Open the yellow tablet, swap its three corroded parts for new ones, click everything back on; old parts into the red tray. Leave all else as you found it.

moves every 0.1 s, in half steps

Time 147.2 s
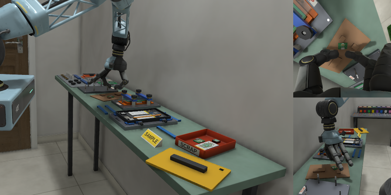C513 R459576604490599502403489522016t500479658i530623659m500518661r470625657e467456500

R487518515
hold
hold
hold
hold
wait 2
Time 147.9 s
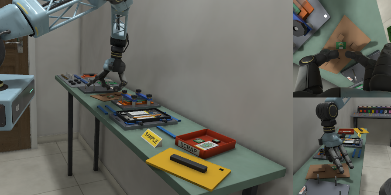C513 R458578606490599502402490519016t500479658i530623659m500518661r470625657e467458502

R500516500
R500530500
R500534500
R498526500
R498520498
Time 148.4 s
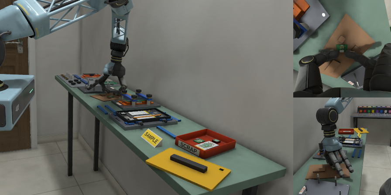C513 R458584607490599502402490519016t500479658i530623659m500518661r470625657e467461504

R500516500
R500510500
hold
Rt500502500i500502498m500498499
Rt500505500m500494499
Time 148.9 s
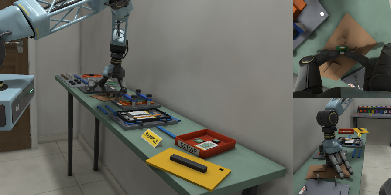C513 R458586607490599502402490519015t500479658i530623659m500518660r470625657e468462504

hold
Rt500504500m500495500
Rt500504500m500501500
Rt500500501
Rt500500499i500502498m500496498r500498502
Rt500500499i500498502m500494498r500493506
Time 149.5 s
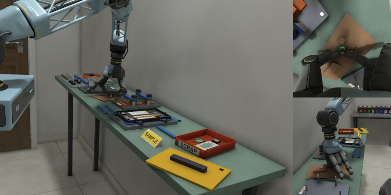C513 R458586607490599502402490519007t500484658i530621660m500514660r470624658e467462504

Ri500496503r500493506
Ri500495504r500493506
Ri500496503r500493505
Rr500495504
Rr500497502
Ri500502498r500497502
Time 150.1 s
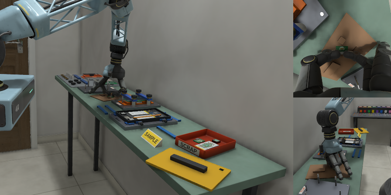C513 R458586607490599502402490519006t500483658i530612668m500513660r470614666e467462504

R500498500r500498501
R500494500i500503498r500498501
R500486500t500502499r500497502
R500476500r500496502e505494493
R500472500
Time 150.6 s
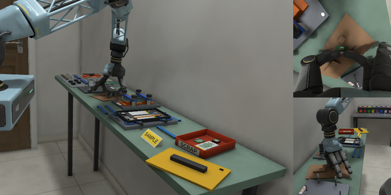C513 R458584607490599502402490519006t500483658i530613667m500513660r470608669e468461504

R502482498r500497501
hold
R500498500
hold
hold
hold
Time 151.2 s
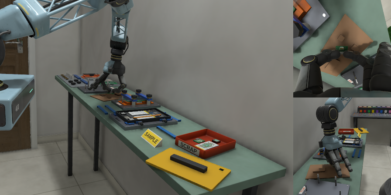C513 R458581607490599502402490519006t500483658i530614666m500513660r470605670e468460503

R504486489500512500500
R505472478500524500500
R508460472500532500500
R508460470500534500500
R507464468502536500500
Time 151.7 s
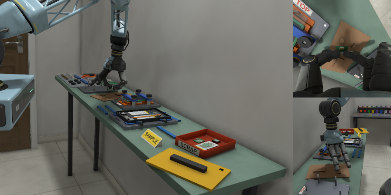C513 R459574602491599504408490539006t500483658i530614666m500513660r470605670e466451497

R509468465500538500500
R511478465500538500500
R509490467500538500500
R508494463500536498500
R510494461500536498500
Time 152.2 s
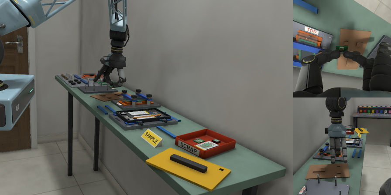C513 R461570593493599508425490566006t500483658i530614666m500513660r470605670e461440490

R509494465500536500500
R508496470500538500500
R508496472500538498500
R508496470500538498500
R507496468500538498500
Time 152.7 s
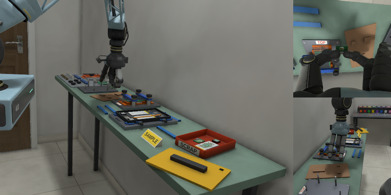C513 R464569584498600509455491589006t500483658i530614666m500513660r470605670e455431486

R509496467500538498500
R510494469500538498500
R508496470500538500500
R507496468500536500500
R507496466500536498500
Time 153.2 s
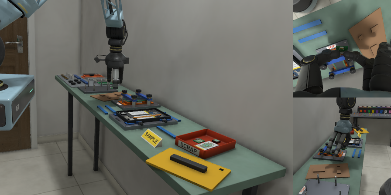C513 R466568575502600510489491599006t500483658i530614666m500513660r470605670e448424483

R511494465498538498500
R509496465498538498500
R509496467498538500500
R509496467500538498500
R509498467500538498500
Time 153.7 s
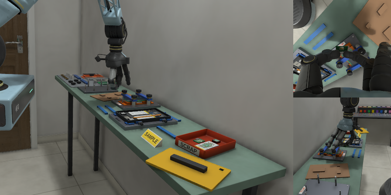C513 R469567566506600507524492597006t500483658i530614666m500513660r470605670e441419481

R505500468498536498500
R509498467498536500500
R509498465498538500500
R509498465500538498500
R510498469500538498500
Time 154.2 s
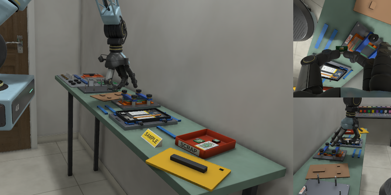C513 R470567558508600504553492584006t500483658i530614666m500513660r470605670e435415480

R509498467498538498500e489492494
R511500467498538500500e490494494
R509500467498538500500e489494496
R507498468498538500500
R507498468498536498500
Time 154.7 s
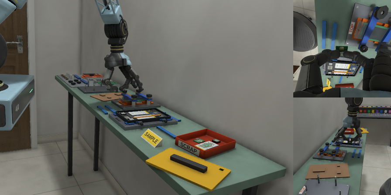C513 R473566549509600499581493558006t500483658i530614666m500513660r470605670e432413478

R509498467498536498500
R510500469498538500500
R511502467498538500500
R511506465498536500500
R508508463498536500500
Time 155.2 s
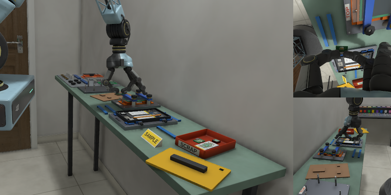C513 R475567540508599494596493527006t500483658i530614666m500513660r470605670e429412478

R509508467500538500500
R510506471500538500500
R508506472498536500500
R510506469498536500500
R509508467498538500500
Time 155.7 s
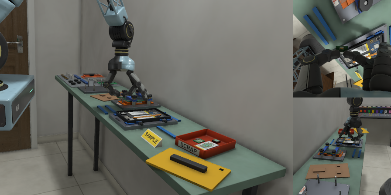C513 R478569531505599491600494492006t500483658i530614666m500513660r470605670e429412478

R511506467498538500500
R509508467500538502500
R511508467500538502500
R511508467498538500500
R509508467498538500500
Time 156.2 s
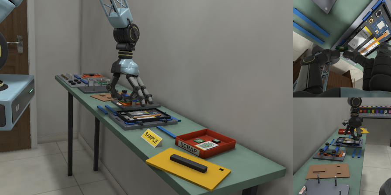C513 R480571523501599490592495461006t500483658i530614666m500513660r470605670e430412478

R507508468498536500500
R511506465498538500500
R510508469500538500500
R510508471500538500500
R508510472498536502500
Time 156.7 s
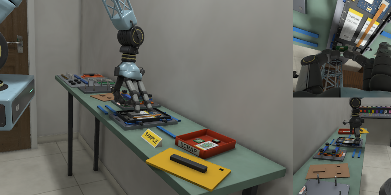C513 R482573514497599489570495429006t500483658i530614666m500513660r470605670e431412478

R508514472498536502500
R508522472500532500500
R508528470500526500500
R506528480500516500500
R505522493
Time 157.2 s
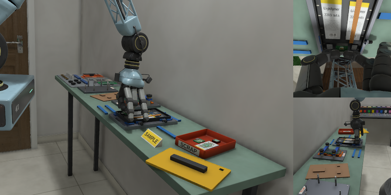C513 R484579507493599490549495413006t500483658i530614666m500513660r470605670e435415479

hold
R500502500
hold
hold
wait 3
R500504500
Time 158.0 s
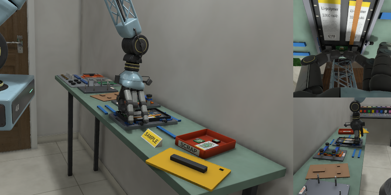C513 R484581507493599490549495413006t500483658i530614666m500513660r470605670e435415480

R500510500
R500510500
hold
hold
R502500500
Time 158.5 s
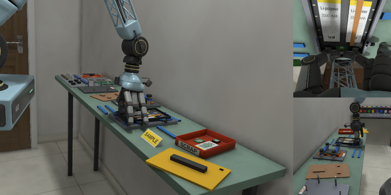C513 R484582507493599490549495413006t500483658i530614666m500513660r470605670e436416480

R502502502
R502504502
R500504500
R500506500
R500510500
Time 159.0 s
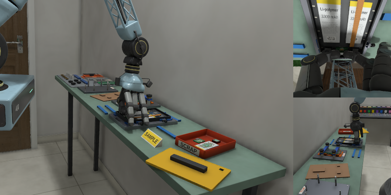C513 R485583507493599490549495413006t500483658i530614666m500513660r470605670e437417481

R500512500
R500512498
hold
hold
R500506498t500501500m500498499
R500504498t500501500m500499500
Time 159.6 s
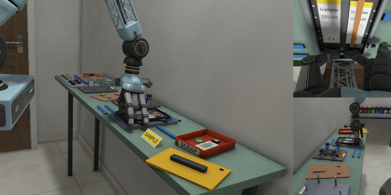C513 R485583507493599491549496413007t500483657i530614666m500514660r470605670e437417481

Rt500499500m500501500
R500500498
R500486498t500498500m500502500
R500470500498498500500t500499500m500501500
R504456501500488500500t500497500i500504497m500503500r500506496
R509456504502476500500t500498501i500507494r500511493
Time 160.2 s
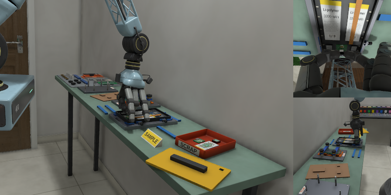C513 R485578507493599490552495415010t500482657i530614666m500516660r470607670e434414478

R513472503500468500500r500512492
R515490505500464500500i500505496r500510493
R513502505500462500500i500505496r500508494
R513500505502462500500i500505496r500506495
R513498505502462500500i500505495r500504497
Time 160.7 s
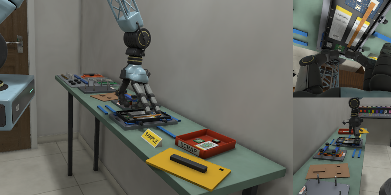C513 R489574509497599489577496436014t500480658i530621661m500517660r470622659e435413475

R515500505502464500500
R515500505502464500500i500504496
R515500505502464500500i500503497
R513500505502462500500i500503497
R513500503502462500500
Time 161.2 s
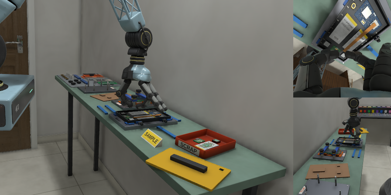C513 R493574510501600490594496467014t500480658i530620661m500518660r470625657e438413473

R513498505502464500500i500503497
R515498503502464500500i500503497
R513500505502464500500i500506494
R515500503500464500500i500507494
R513500505500462502500
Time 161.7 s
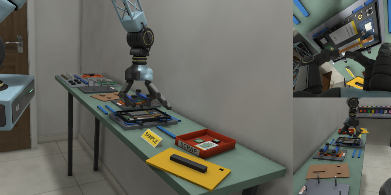C513 R496574511503600492600496497014t500480658i530618663m500518660r470624657e441414470

R515500505502462502500i500505496
R515500505502464502500i500502498
R515500503502464500500i500501499
R513500505500464500500e520504481
R513500505500464502500e522506479
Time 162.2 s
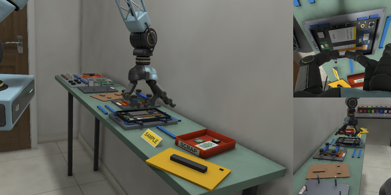C513 R500574513505600495594497535014t500480658i530624657m500518660r470624657e446415466

R515500503502464502500e520506481
R515500503502462502500
R515498505500462502500
R515500505500464502500
R515500505500464500500
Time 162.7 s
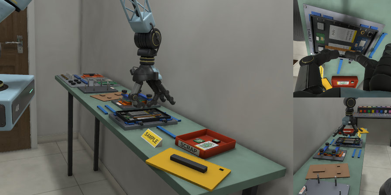C513 R504574514504600497579498562014t500480658i530624657m500518660r470624657e451416462

R513500503502464500500
R513500505502462502500
R515500505500462502500
R515500505500464502500
R515500505500464502500
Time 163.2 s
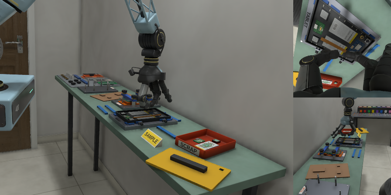C513 R508574516504600499553498585014t500480658i530624657m500518660r470624657e457418457

R515500503500464502500
R515500505500464502500
R515500505500464500500
R513500505500462500500
R513500505500462502500
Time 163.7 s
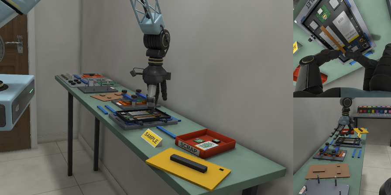C513 R512574517503600501517499599014t500480658i530624657m500518660r470624657e462421453

R515500505498464502500
R515500505498464502500
R513500505500464500500
R515500505500464500500
R515500505500462502500
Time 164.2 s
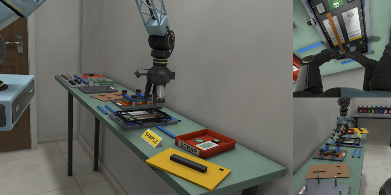C513 R516574518501600501483500599014t500480658i530624657m500518660r470624657e468425450

R515500505498462502500
R515502505498464500500
R511512506498468500500
R509520504500474500500
R506516501500486500500
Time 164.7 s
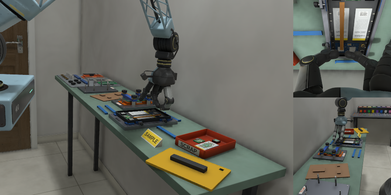C513 R520576520500600500453500588014t500480658i530624657m500518660r470624657e474430447

hold
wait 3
R500500500
hold
hold
R500512500
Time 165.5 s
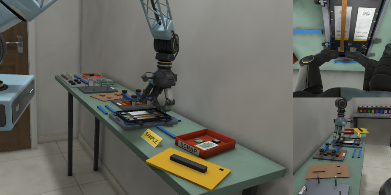C513 R520577520500600500452500588014t500480658i530624657m500518660r470624657e475431448

R500524500
R500528500e516516500
R500522500e514514499
Re506506501
R498502500500498500500
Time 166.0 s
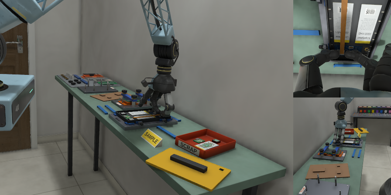C513 R520582520500600500452500588014t500480658i530624657m500518660r470624657e477434448

Rt500501500m500498500
Rt500505500m500495500
hold
R500500500t500504500m500495500
Rt500504500m500495500
